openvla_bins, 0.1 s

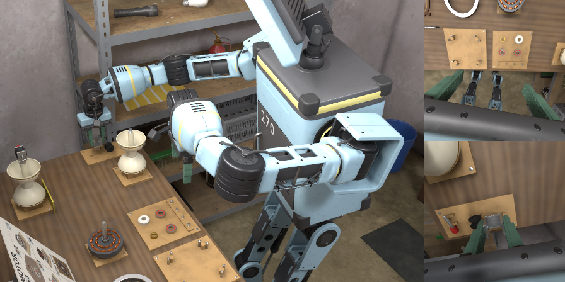R -422 -2 1848, -6 80 60, -85 28 -45, 32. L -87 69 1419, -6 80 59, -32 -58 75, 110. Base. Camera 1199, 6 -80 -59

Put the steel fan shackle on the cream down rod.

135 114 113 128 108 113 0 128 128 128 128 128 128 255 128 128 128
